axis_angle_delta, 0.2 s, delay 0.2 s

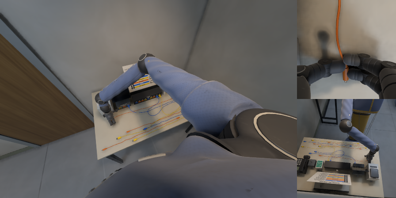R 682 140 1, 6 5 -100, -99 -9 -6, 0, tips 0 -13 157, 15 3 158, -15 12 159. Base. Camera 127 -31 938, 56 -23 -79, -38 -92 0

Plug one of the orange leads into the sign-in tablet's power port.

position: 0.0 -0.1 0.4; rotation: -0.97 -0.08 -0.24 0.2; thumb: 0.0 1.5 -1.0; index: 0.0 -1.1 -0.6; middle: 0.0 -1.3 -0.7
